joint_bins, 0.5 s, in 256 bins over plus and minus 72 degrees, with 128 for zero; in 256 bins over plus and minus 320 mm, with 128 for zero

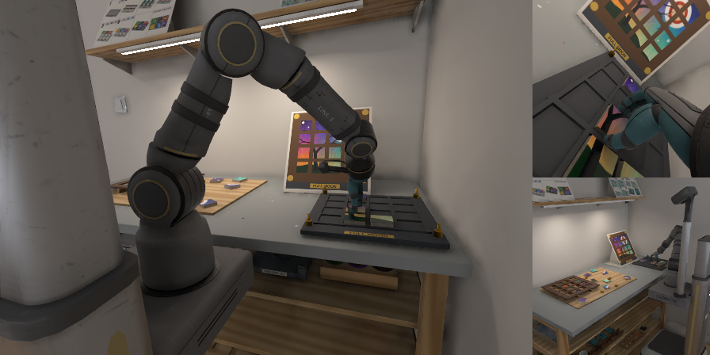R joints 80 23 31 109 33 31 -78, 397 -300 31, 0 0 -100, 100 -2 0, 45, tips 11 9 104, 18 66 105, 3 67 105. Torso joints 436. Base. Camera -298 -327 273, 91 36 -22, 35 -93 -6

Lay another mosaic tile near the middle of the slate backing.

128 128 128 128 128 128 128 159 128 126 128 128 130 128 128 129 128 128 128 128 128
